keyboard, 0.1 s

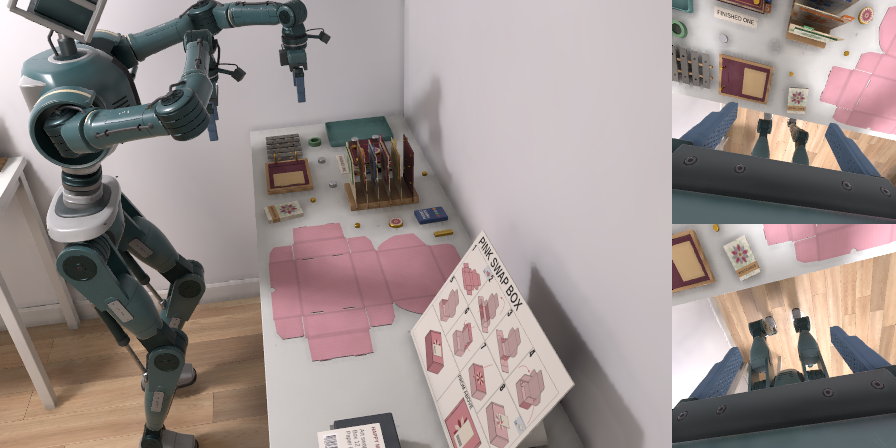R -345 674 1460, 0 100 0, 15 0 -99, 110. L -139 675 1666, 0 100 0, 15 0 -99, 110. Base. Camera 1027, -3 56 83, 100 6 0

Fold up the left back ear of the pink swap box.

B 5 -18 0.0
